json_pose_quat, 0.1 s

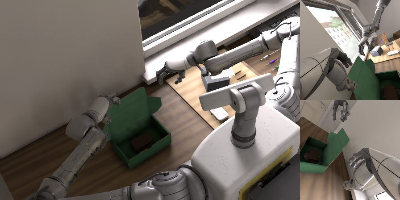R 650 -210 994, 26 18 -95, 54 79 30, 54, tips 13 16 134, 26 86 135, 7 86 135, -11 44 72. L 613 105 1081, 25 -44 -86, -39 77 -50, 54, tips 13 -16 134, 25 -86 135, 7 -86 135, -11 -44 71. Base. Camera -392 584 2383, 55 -36 -75, -62 -78 -8
{"right": {"position": [0.650, -0.210, 0.994], "rotation": [0.099, 0.300, 0.940, 0.128], "gripper": 0.054, "thumb": [0.013, 0.016, 0.134], "index": [0.026, 0.086, 0.135], "middle": [0.007, 0.086, 0.135], "ring": [-0.011, 0.044, 0.072]}, "left": {"position": [0.613, 0.105, 1.081], "rotation": [0.073, -0.226, 0.939, -0.251], "gripper": 0.054, "thumb": [0.013, -0.016, 0.134], "index": [0.025, -0.086, 0.135], "middle": [0.007, -0.086, 0.135], "ring": [-0.011, -0.044, 0.071]}, "base": [0.000, 0.000, 0.000]}

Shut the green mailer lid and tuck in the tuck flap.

{"right": {"position": [0.663, -0.201, 0.982], "rotation": [0.068, 0.370, 0.921, 0.101], "index": [0.026, 0.087, 0.135]}, "left": {"position": [0.614, 0.098, 1.087], "rotation": [0.039, -0.300, 0.922, -0.243], "gripper": 0.053}}
